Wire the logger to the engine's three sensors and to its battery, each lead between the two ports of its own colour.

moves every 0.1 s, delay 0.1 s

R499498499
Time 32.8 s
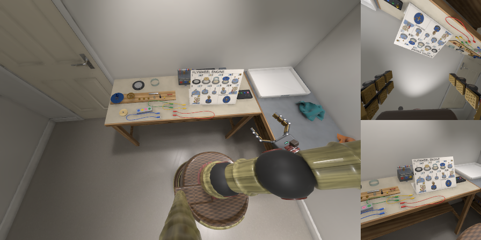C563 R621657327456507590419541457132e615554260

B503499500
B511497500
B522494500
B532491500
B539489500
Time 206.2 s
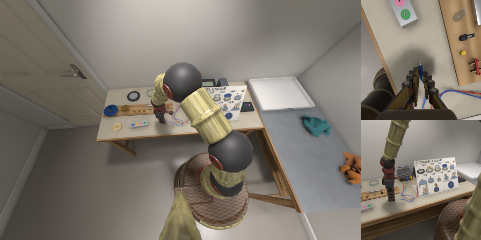C563 R471718360500600500517500599010e509562308

R501482500
R501493499
hold
hold
R507498507501500501500
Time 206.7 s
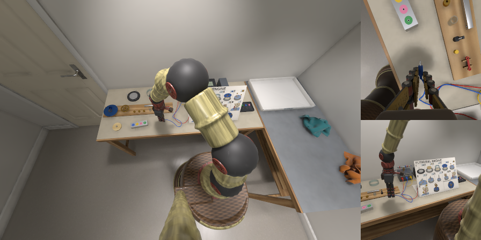C563 R471712360500600500517500598010e510560307

R514497517502500502500
R523496533506503504500
R529495546511507506500
R532495555516510509500
R529495560517512509500
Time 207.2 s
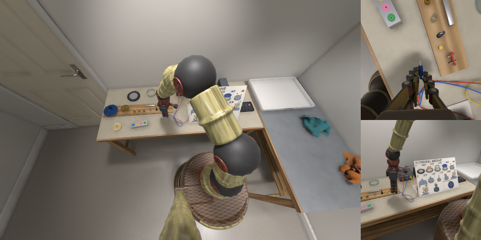C563 R481711375493599510524492597010e519560311

R522495562510514505500
R515496562500514500500
R511499556490512496500
R513499548484509494500
R524499539485507495500
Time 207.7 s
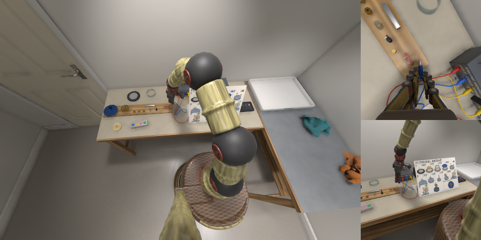C563 R491711408496599510546493589010e522571327

R537498532490506496500
R550498522
R558498515499501499500
R564500509
R567501507
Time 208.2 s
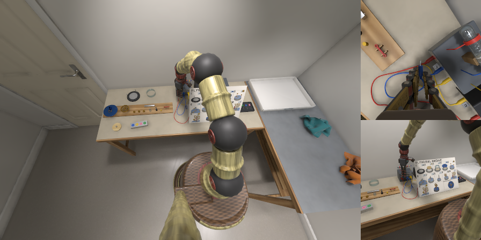C563 R513711419499600500550500586010e533577337

R569502506
R568503506
R564507505500502499500
R558510505500506499500
R542511504500522499500
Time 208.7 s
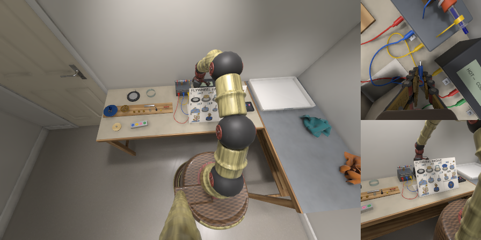C563 R547714422499600500552501585010e550579340

R526510503500537499500
R514508502500543499500
R510508501501540500500
R508507501501534500500
R506506500500528500500
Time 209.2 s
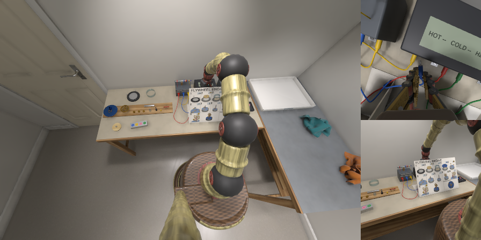C563 R559720424500600500593500538010e555583342

R504504500500521500500
R502502500500515500500
R501500500500508500500
R500499499500503500500
hold
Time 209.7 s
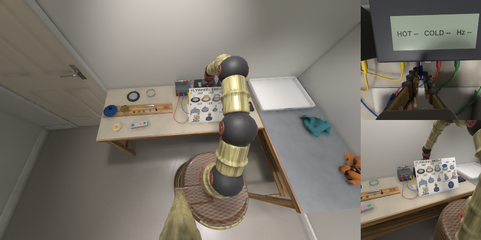C563 R560722424500600500600500509010e555584343

hold
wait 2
R500497502
R500496505
R500496505
R500497504
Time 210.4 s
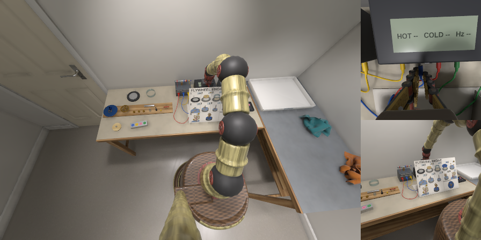C563 R560722426500600500600500509010e555585344

R500498504
R499498504
hold
R500498503
hold
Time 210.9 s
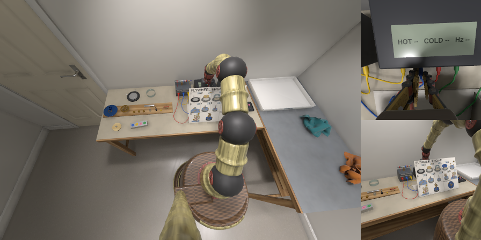C563 R560722427500600499600500509010e555586345

hold
R500498504
R499498506
R499497508
R499496507
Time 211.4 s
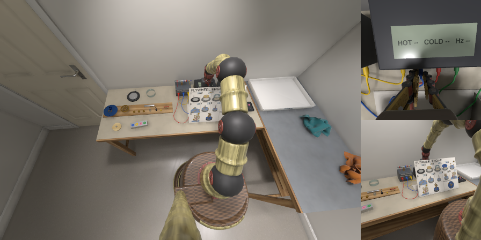C563 R559722429500600499600500509010e555587346

R499495508
R499495510
R499494511
R499494513
R499493514
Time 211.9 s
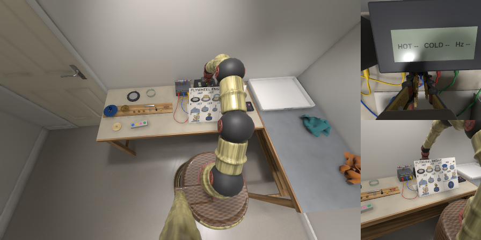C563 R559722430500600497600500509010e554589348

R499493514
hold
hold
R499495506
R500497501
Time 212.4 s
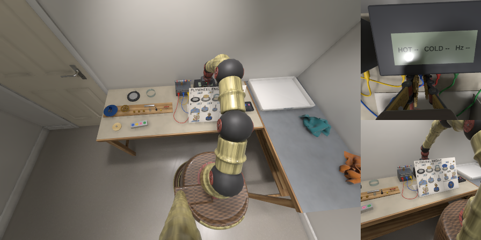C563 R559722431501600496600500509010e554590349

R500498499
R500498497
R500498497
hold
hold
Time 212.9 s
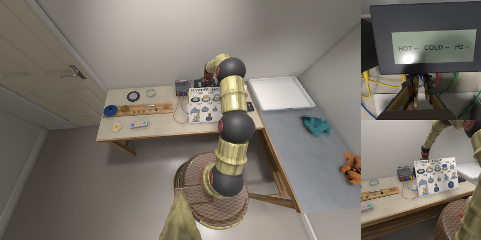C563 R559722429500600499600500509010e555587345

hold
R500498499
R500498500501500500516
hold
hold
hold
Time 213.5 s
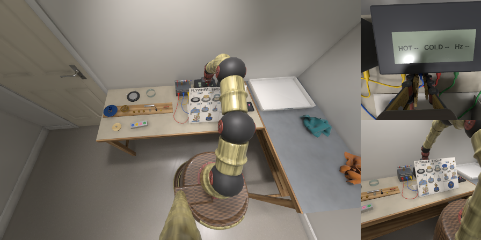C563 R560722430500600500600500509011e555587345

hold
R500498499
R500496499
R500489499
R500479498500500500540
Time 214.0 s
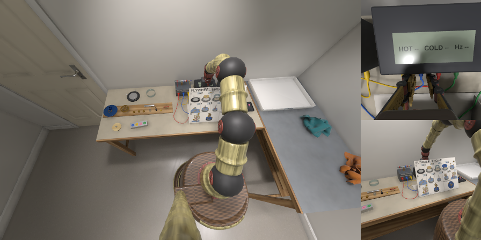C563 R559721430500600500600500509026e555586345

R499463495502500500540
R498451491506500500540
R497444486511500500540
R496444483514500500540
R496448483515500500540
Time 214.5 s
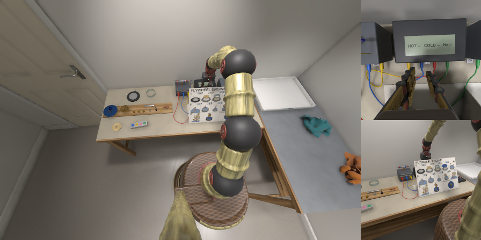C563 R558700426501599512600498509035e554565328

R496454484514500500540
R497463486511500500540
R497469488508500500540
R498478490504500500535
R499483493502500500500
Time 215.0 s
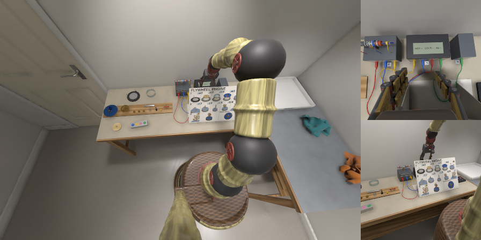C563 R556679419501594533600496509078e552550311

R500491496501500500500
hold
hold
hold
hold
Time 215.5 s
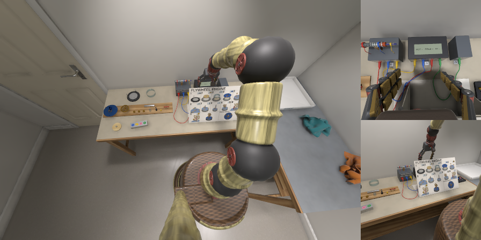C563 R556677418501594534600496509100e552549309

hold
hold
R501498499
hold
hold
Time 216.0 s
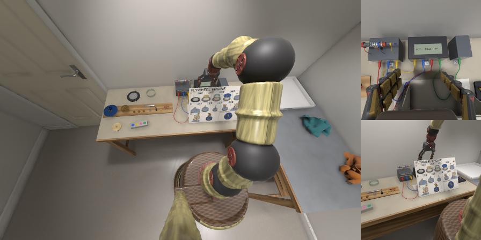C563 R556676418501594534600496509100e552549309

hold
hold
hold
hold
hold
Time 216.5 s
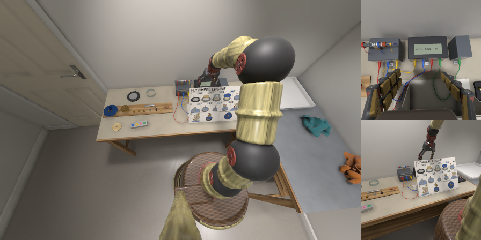C563 R556676418501594534600496509100e552549309

done
